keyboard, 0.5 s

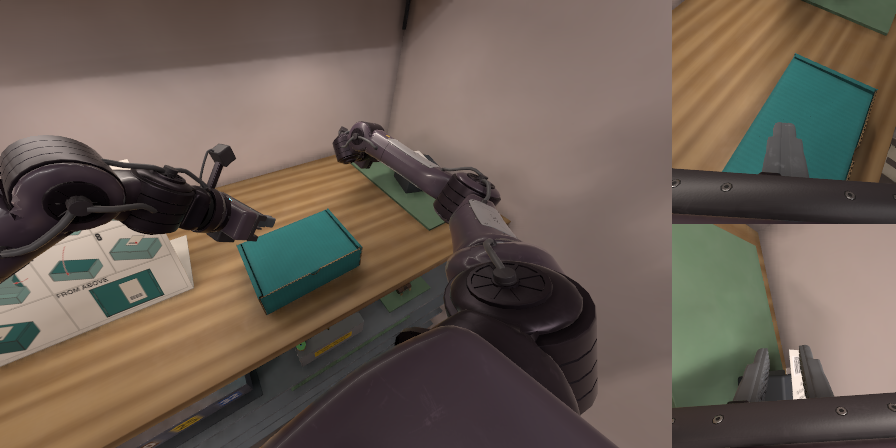R 168 393 744, 67 36 65, 41 -91 9, 29. L -139 335 340, 40 72 57, 82 0 -57, 0. Base. Head -41 45. Camera 501, 0 71 70, 100 0 0

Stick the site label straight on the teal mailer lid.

R> d15 f12 w5 i2 e11 l14
